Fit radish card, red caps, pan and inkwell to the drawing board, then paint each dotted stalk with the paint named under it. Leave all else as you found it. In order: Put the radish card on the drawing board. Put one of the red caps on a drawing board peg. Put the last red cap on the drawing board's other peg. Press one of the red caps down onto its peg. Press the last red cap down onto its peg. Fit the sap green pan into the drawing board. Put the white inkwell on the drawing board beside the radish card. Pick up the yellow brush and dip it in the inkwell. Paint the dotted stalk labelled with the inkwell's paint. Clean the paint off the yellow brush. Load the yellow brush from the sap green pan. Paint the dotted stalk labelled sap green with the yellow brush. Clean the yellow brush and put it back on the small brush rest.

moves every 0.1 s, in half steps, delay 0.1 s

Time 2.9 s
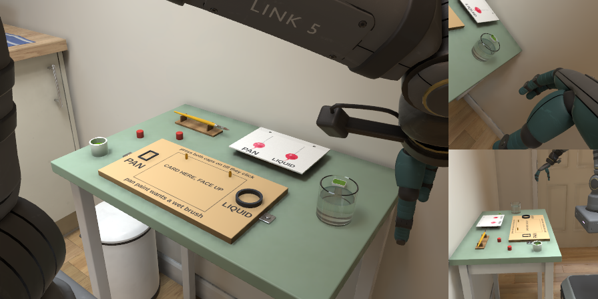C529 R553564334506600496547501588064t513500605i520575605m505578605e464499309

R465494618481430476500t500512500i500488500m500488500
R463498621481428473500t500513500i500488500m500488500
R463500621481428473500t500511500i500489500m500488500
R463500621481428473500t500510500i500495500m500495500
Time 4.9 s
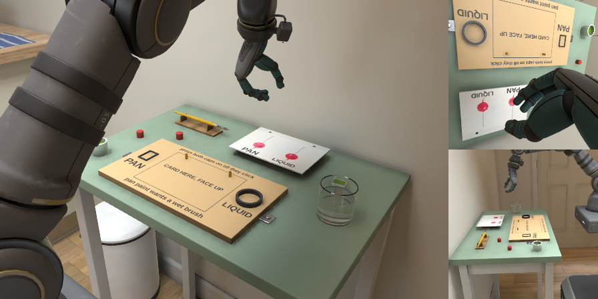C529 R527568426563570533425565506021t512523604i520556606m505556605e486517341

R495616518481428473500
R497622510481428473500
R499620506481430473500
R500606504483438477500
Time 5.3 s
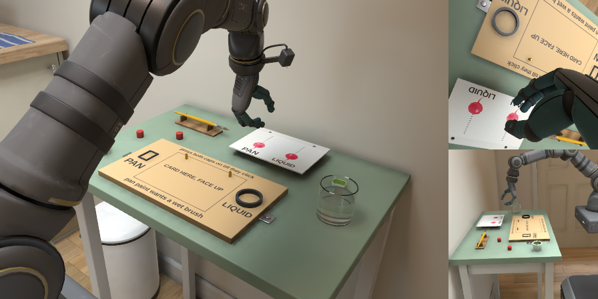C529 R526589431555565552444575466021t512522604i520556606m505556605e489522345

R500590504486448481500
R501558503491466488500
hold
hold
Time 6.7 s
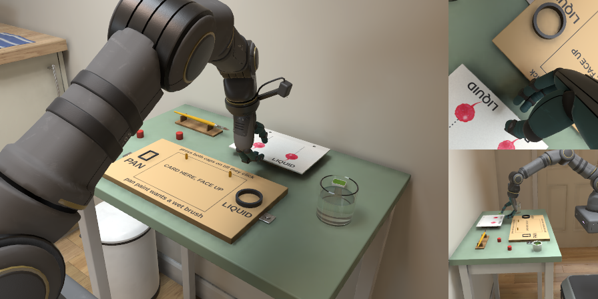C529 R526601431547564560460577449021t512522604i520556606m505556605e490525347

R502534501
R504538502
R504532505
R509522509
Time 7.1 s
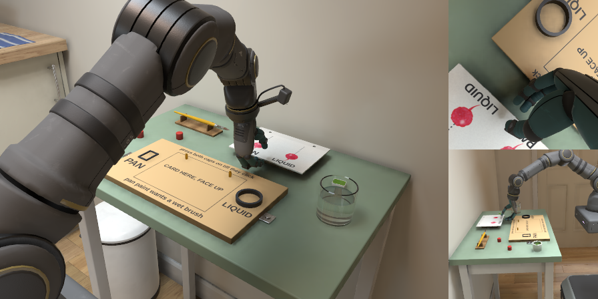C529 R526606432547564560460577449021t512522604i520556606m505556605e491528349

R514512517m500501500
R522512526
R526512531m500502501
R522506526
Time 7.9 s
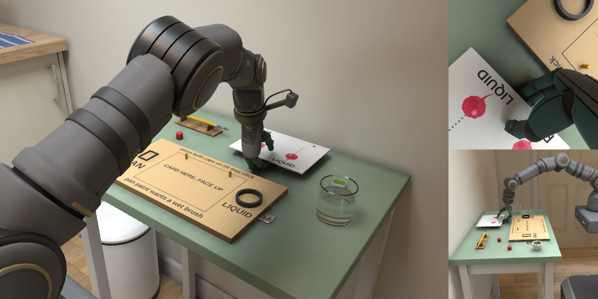C529 R530608437547564560460576449021t512523604i520556606m505557605e492535353

hold
Rt501506500i499496500m498496500
Rt501508500i498492498m498492497
Rt501508500i498492498
Rt501509499i499492498m500492497
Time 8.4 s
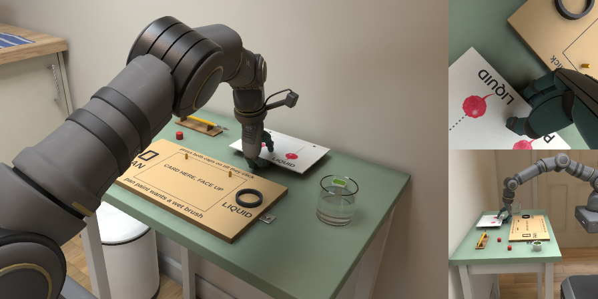C529 R530608437547564560460577449007t513530604i518549604m503550603e492535353

Rt501510498i499492497m500492496
Rt501512497i500492497m501493496
Rt501514496i500492497m501493496
Rt501514495i500492496m501493496
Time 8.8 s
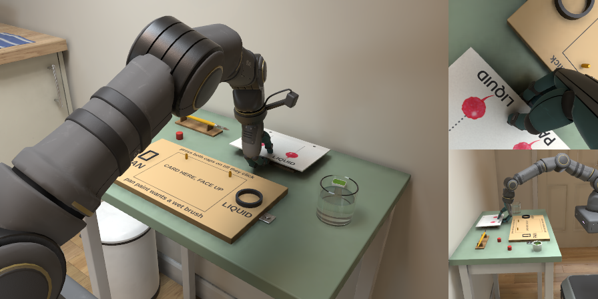C529 R530608437547564560460577450002t514532605i519546603m504547602e492535353

hold
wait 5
R499494497505500496500
R498486495513500489500
R495476493523500483500
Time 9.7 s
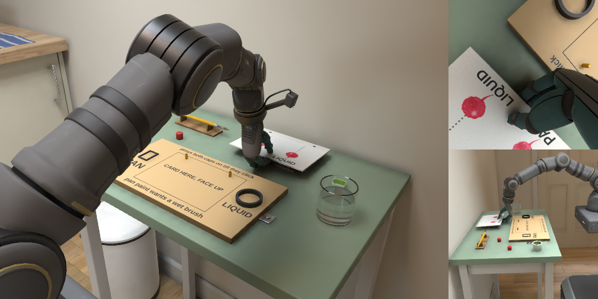C529 R530607437550560563463580453001t514532604i519546603m504547601e492533352

R494470490529500477500
R492466489532500474500
R492466486536500472500
R488470484536500472500
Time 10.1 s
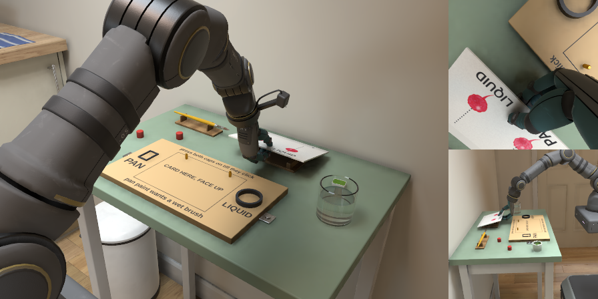C529 R530602436556542571474591466000t514532604i519544602m504544600e487522347

R484474480536500472500i499494497
R479476479531500476500m500497499
R478482478526498482500
R477480480521498487500t501513495
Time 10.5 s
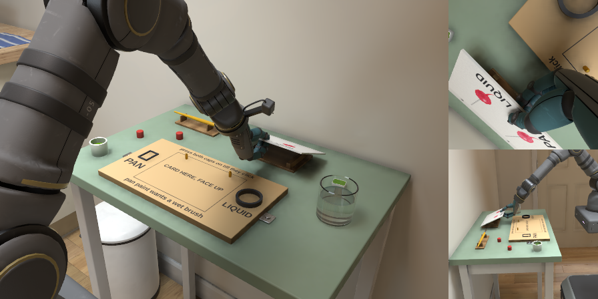C529 R527597433561520577488598484000t514532604i519543601m504543599e473514347

R466478474515500490500m500498499
R453468469511500492500
R439466462
R429472459
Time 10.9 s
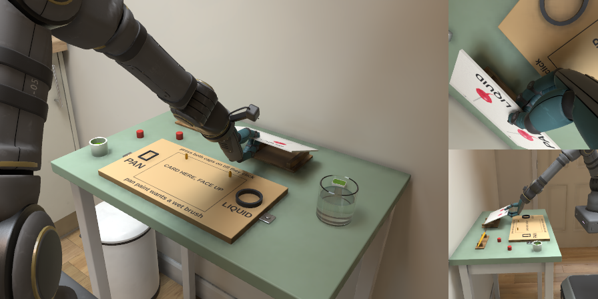C529 R520594429560512579493599490000t514532604i519543601m504543599e452513349

R422484455
R416492454
R414496453
R412498452
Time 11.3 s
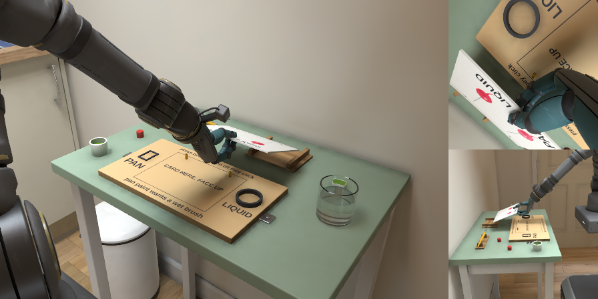C529 R506592421561511579493599491000t514532604i519543601m504543599e438511342

R414500453499500502500
R416502454
R421508456
R428514460
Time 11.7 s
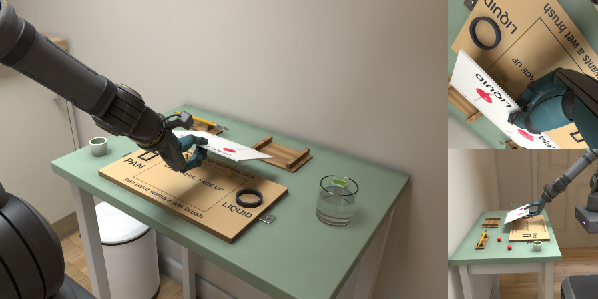C529 R492592413561512579492599491000t514532604i519543601m504543599e428510333

R440522467
R455528473
R473524483
hold
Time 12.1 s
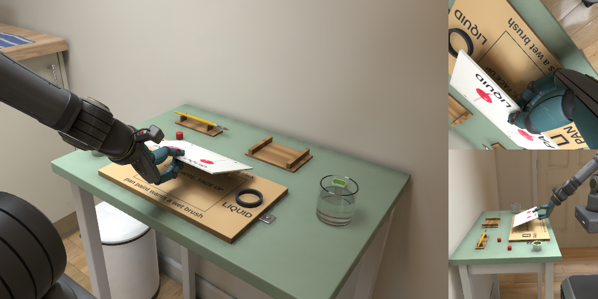C529 R484596408561512578493599491000t514532604i519543601m504543599e419514328

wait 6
R502500501
hold
hold
R501508503494498503500
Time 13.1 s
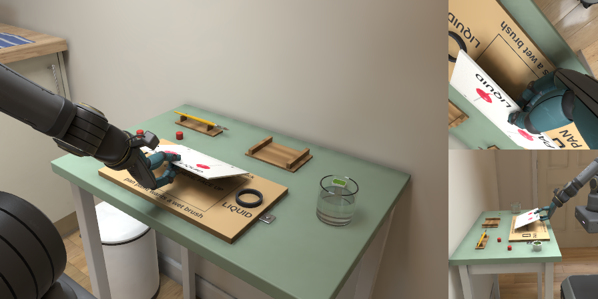C529 R483597408561512579492599491000t514532604i519543601m504543599e418514328

R501514503489498508500
R502524505482496513500
R503526506478496515500
R504524505474498518500
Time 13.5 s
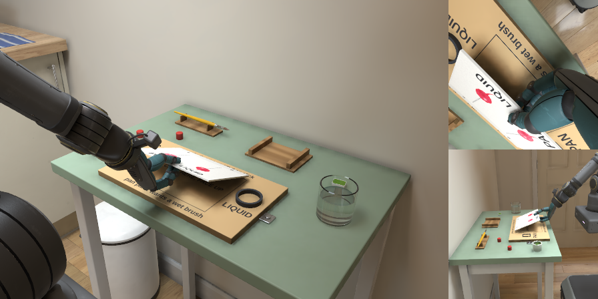C529 R483601409559522578487598482000t514532604i519543601m504543599e429509331

R503516506472498521500
R504506505471500523500
R504500505470500525500
R503502504468498526500
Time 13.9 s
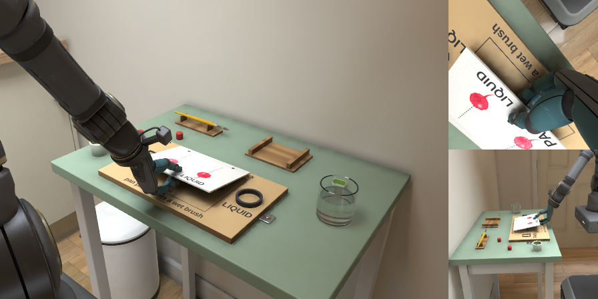C529 R483603409556538574478593469000t514533604i519544602m505545600e449504333

R501506503467498527500
R501508503468498526500
R501508503471498523500
R501506503480500516500
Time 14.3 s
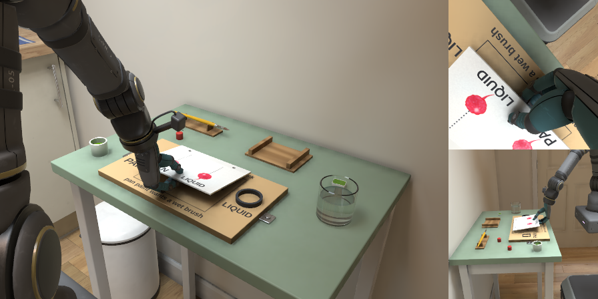C529 R483605410548560564465580452001t514533604i519546602m505546601e456505336

hold
Ri499493497
R501500498499500502500t501510496
hold
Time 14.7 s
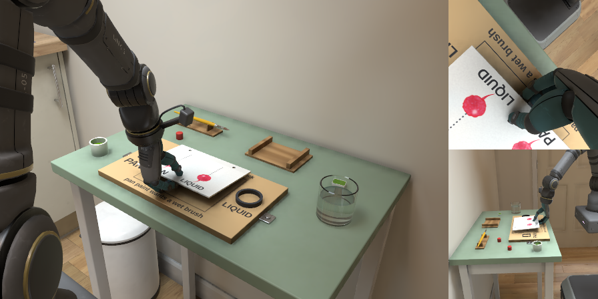C529 R483605410546564562462577448002t514532604i520546603m505547602e458506337

hold
R498500495
R494500490
R492500486
R492500486
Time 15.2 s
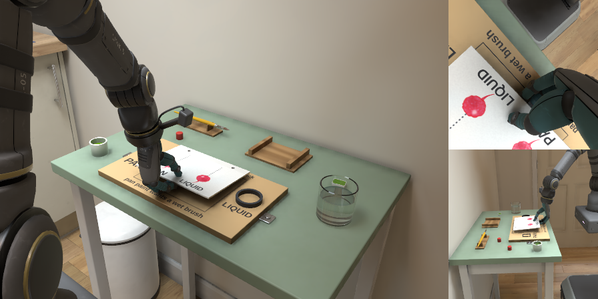C529 R482606409546564562462577448002t514532604i520546603m505547602e457505336

R493500487
R494500490496500503500
R497502494492500507500
R499502497484500512500
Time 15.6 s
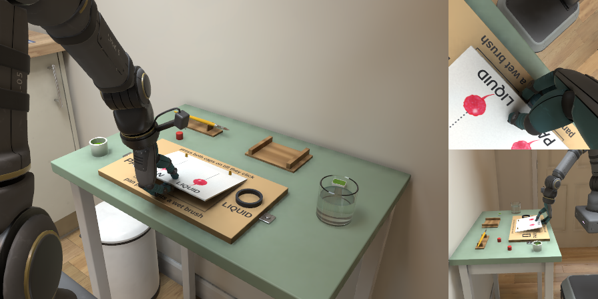C529 R481606407545566560461575447001t514532604i519546603m505546601e457505335

R499502497487500511500
hold
hold
hold
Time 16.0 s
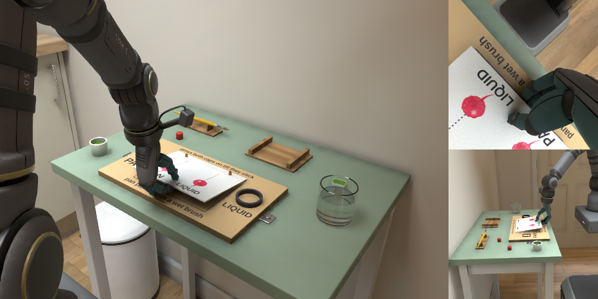C529 R481606407542570557458571443002t514532604i520546603m505547602e458505337

hold
Rt500506498i499497498m500497498
Rt500501500i500499500m500499500
R497498494497500501500t500499500i500501500m500501500
R492498489496500503500t500499500i500501500m500501500
R489498483496500503500
R485496478495500504500
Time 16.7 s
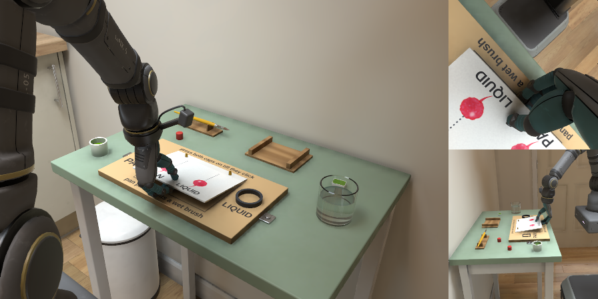C529 R480606406542571556458570442006t514529605i520547603m505548602e458505336

R482490474
R480480471496500503500t500502499
R480466471496500503500t500500499
R480456471t499497500i500502501m500501501
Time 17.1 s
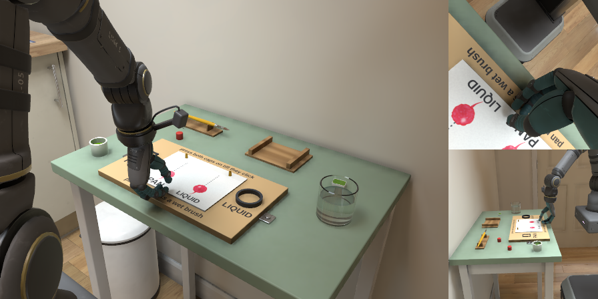C529 R477604402540573555457568441005t514530604i519547603m505548602e457503332

R483452477i500503502m500502503
R486456481i501504502m501503503
R491470488m501503502
R497484494
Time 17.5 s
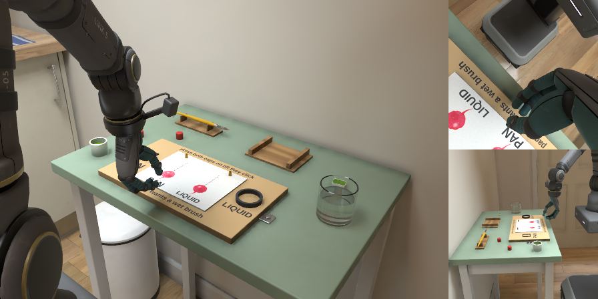C529 R474597398540574554456567440011t513527604i520551605m505551605e457501325

hold
hold
Ri500501500
hold
B502504500
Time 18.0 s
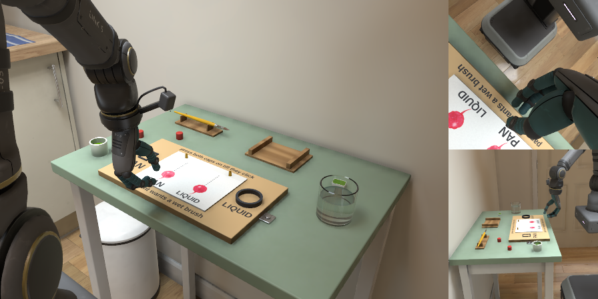C529 R474596397540574554456567440012t513527604i520552605m506552605e457501324

B509514500
B517527500
B525539500
B528545499
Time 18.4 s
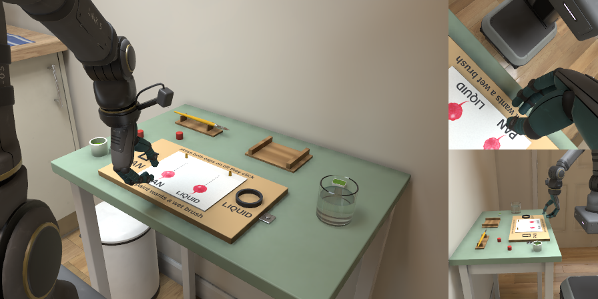C529 R471596405540574554456567441013t513527604i520552605m506552605e453501335

B527543499
B522535500
B514522500
hold
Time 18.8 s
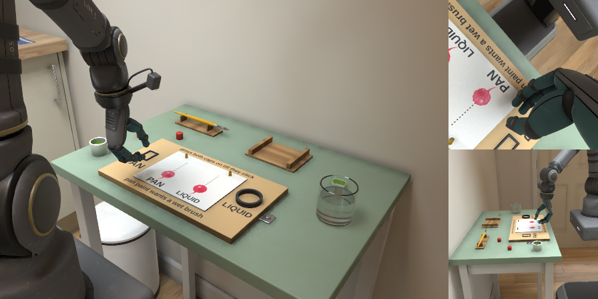C529 R464596424540574554456567440013t513527604i520552605m506552605e447501351

hold
hold
hold
R499500502
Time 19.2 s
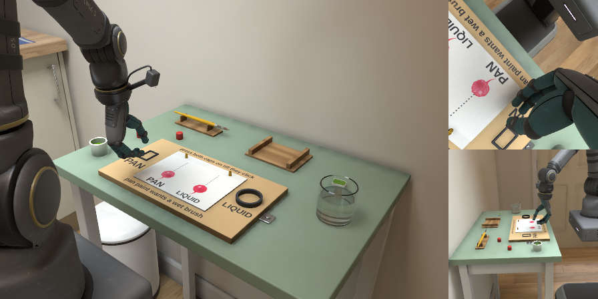C529 R464596424540574554456567441013t513527604i520552605m506552605e447501351

hold
hold
R498496508507510495500
R495492518517522489500
R490488531529536484500
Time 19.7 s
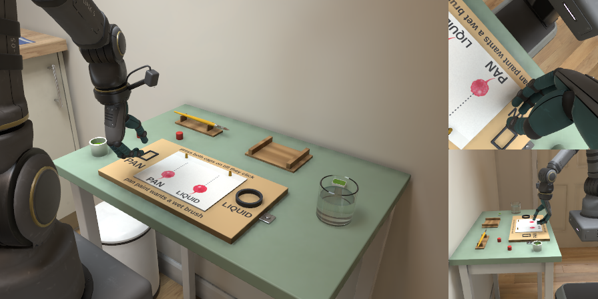C529 R464595425544571555455570445013t513527604i520552605m506552605e446501351

R488486539537546482500
R487488545543552487500
R486490547548554492500
R486494550551554503500
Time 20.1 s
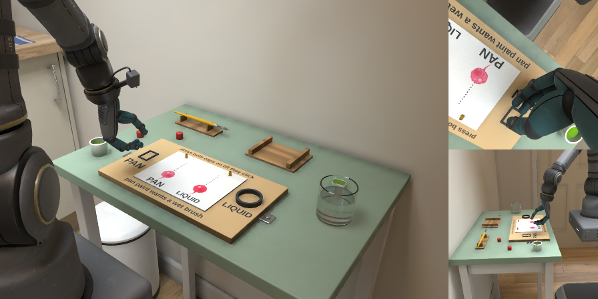C529 R462593431562557554452582470013t513527604i520552605m506552605e444501351

R485496551553554511500
R487498552553552520500
R488500551552550526500
R488498551550548534500
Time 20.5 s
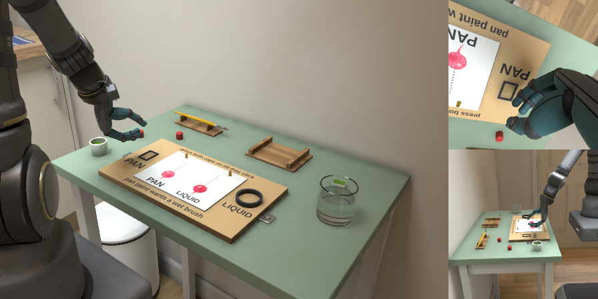C529 R460592439575545548444582510013t513527604i520552605m506552605e442502354

R491498550549546540500
R491498550545544547500
R491498550543544551500
R492496548538542555500
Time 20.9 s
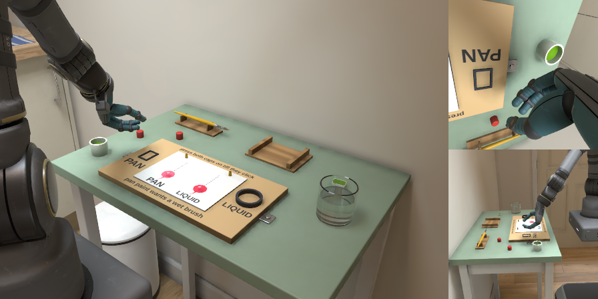C529 R459592447576550541435561545013t513527604i520552605m506552605e440503357

R494494549533540557500
R495494550528538561500
R494494552524538564500
R496496553519538565500
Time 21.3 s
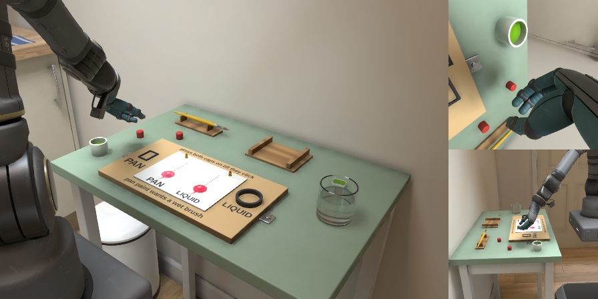C529 R457592455566566535434529569013t513527604i520552605m506552605e440504361

R497496551514538565500
R498498549507538566500
R499502547502538567500
R501510544494540565500
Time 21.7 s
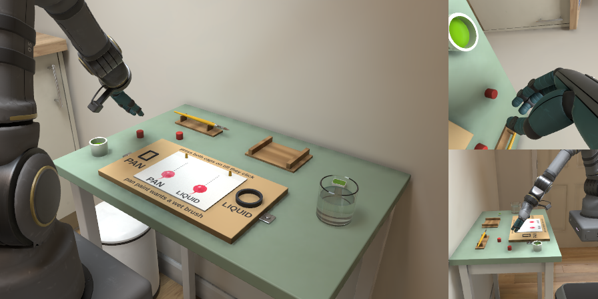C529 R455593463545585528445502583013t513527604i520552605m506552605e452507366

R501518539489540562500
R501528532482542558500
R501536528477544554500
R502538522475542546500
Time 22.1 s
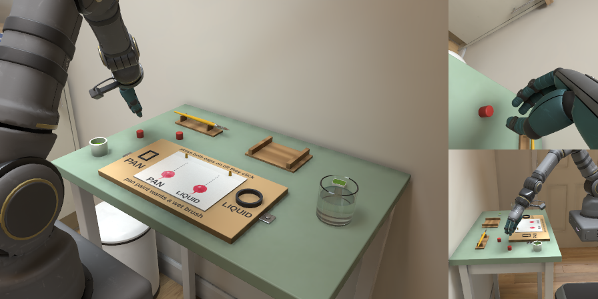C529 R454598469515598512471493595013t513527604i520552605m506552605e463513372

R502534517478534536500
R501522510485522524500
hold
hold
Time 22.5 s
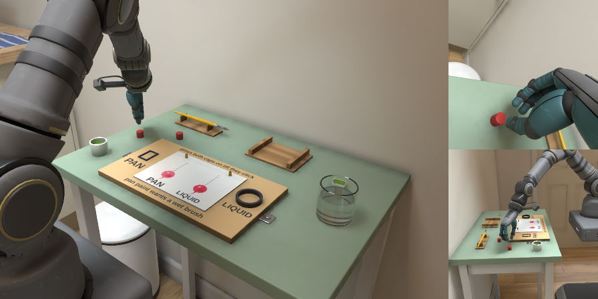C529 R454602471500600501486499599013t513527604i520552605m506552605e466518377

hold
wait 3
R502500496
hold
hold
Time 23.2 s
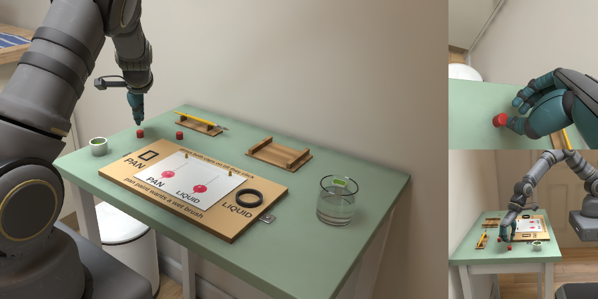C529 R454602471500600500487500599013t513527604i520552605m506552605e466518376

R503498499
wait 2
R500504500t500493500i500506500m500507500
R500510500t500491500i500508500m500509500
R502516501
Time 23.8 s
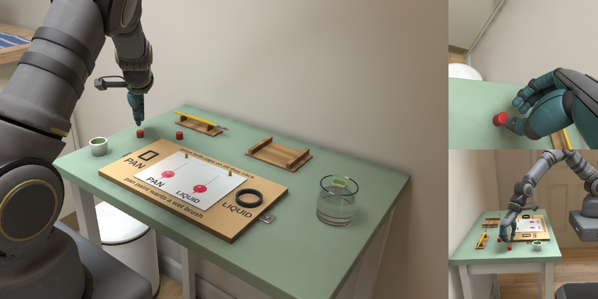C529 R454603471500600500487500599025t513521604i520558605m506558605e466518377

R503520499
R503522499
R500524500
R502524501
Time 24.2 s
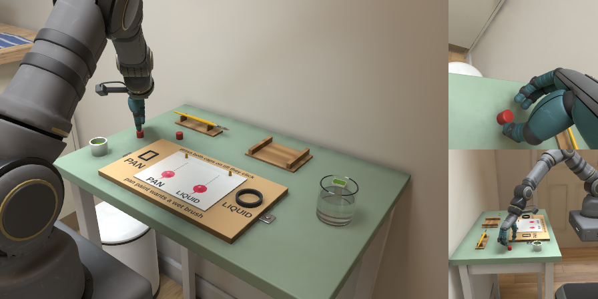C529 R454606471500600500487500599030t513518604i520560605m506561605e466520378

R502524501
R503522499
R500518500
R500512500498500499500
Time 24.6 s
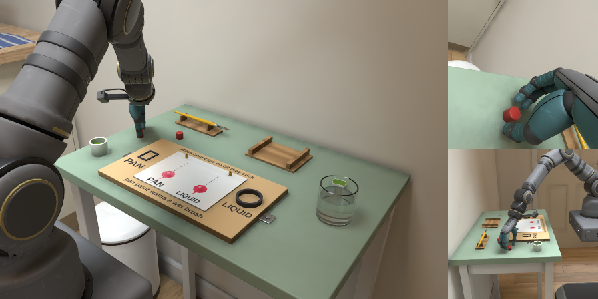C529 R454611471500600500487500599030t513518604i520560605m506561605e466521380

hold
hold
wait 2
Rt500505500i500496500m500495500
hold
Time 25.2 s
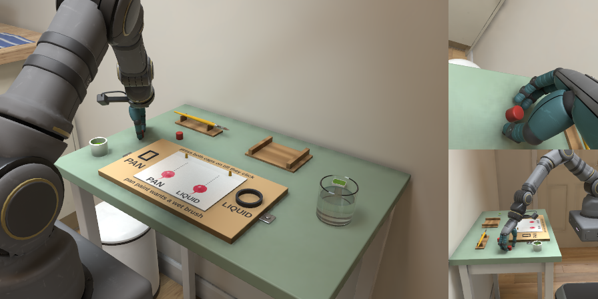C529 R454611471500600499487501599029t513518604i520560605m506560605e466522380

Rm500495500
Rt500504500i500496500m500495500
Rt500503500i500496500m500495500
Rt500503500m500495500
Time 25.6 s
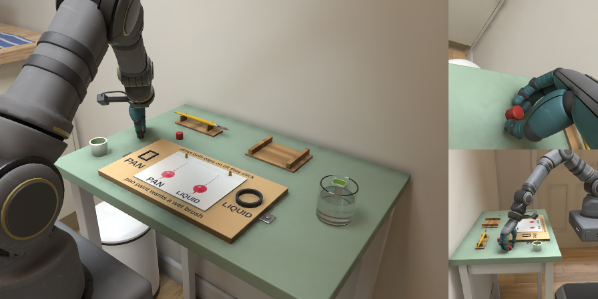C529 R454611471500600499487501599016t513524604i520554605m506553605e466522380

Rt500503500i500496500m500495500
Rt500503500i500496500m500495500
Rt499499500i500496500m500499500
hold
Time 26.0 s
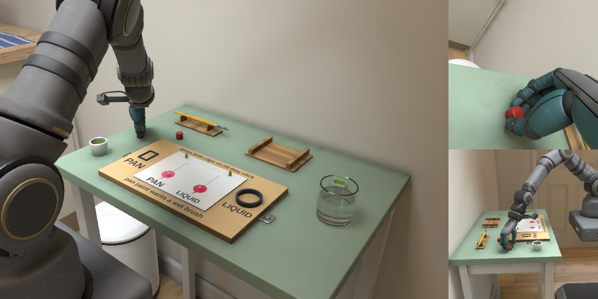C529 R454611471500600499487501599013t513525605i521551605m506550606e466522380

Rt500505499i499499500m499497499
Rt501511497i499498499m499495498
Rt501509498i499500499m500496498
Rt501508498i499498499m500496498
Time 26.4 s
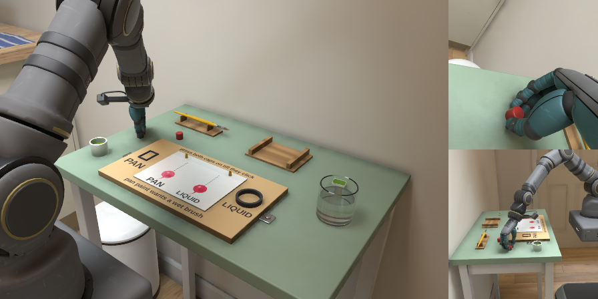C529 R454611471500600499487501599011t513526604i520551605m505549605e466522380

R503492499i499497499
R504482497i499496499
R509466491t500508498
R518450480
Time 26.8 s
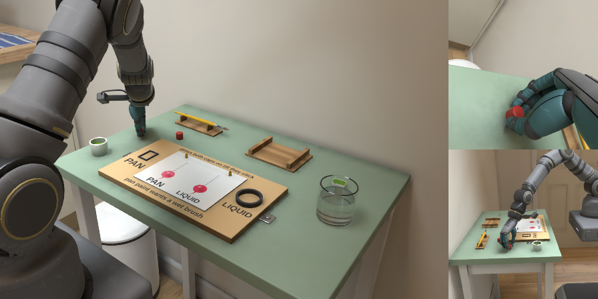C529 R454609471500600499487501599011t513526604i520551605m505549605e466521379

R533440465m500495498
R550440447
R565452431
R577468419500500500500t500509498
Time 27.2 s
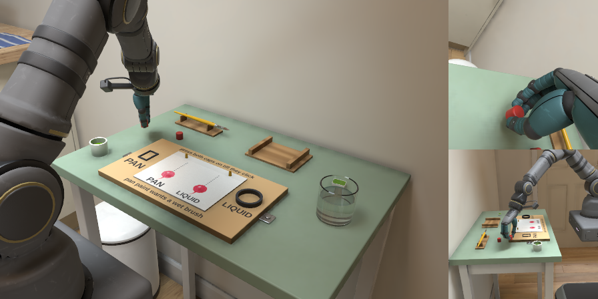C529 R462599462500600500487500599011t513527604i520551605m506549605e470515370

R583482411t500510497i500495499
R584494409t500511497m499494498
R584502409i499495498
R583510411m499494497
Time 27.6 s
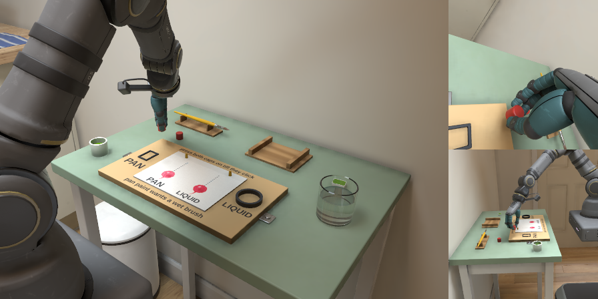C529 R474598450500600500487500599009t513527604i520551605m505548605e476511357

R576520421
R563528434
R543528455
R525518475i499494498m500497499
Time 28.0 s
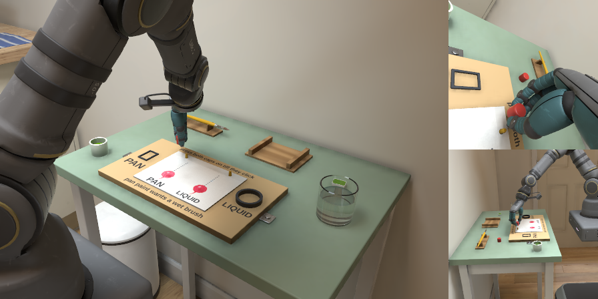C529 R485602438500600500487500599009t513527604i520551605m505547604e482512348

hold
R504502497
hold
hold
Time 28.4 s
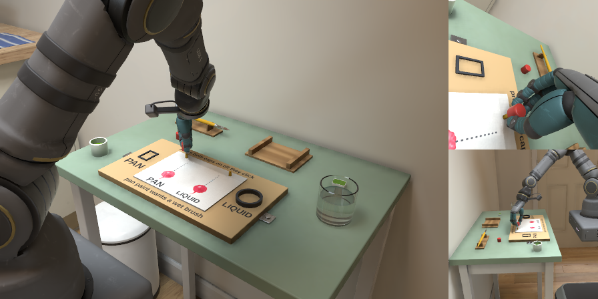C529 R486603437500600500487500599009t513528604i520551605m505548605e483512347

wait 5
R502504501501500503500
R502510501500500504500
R504512502
R502512501
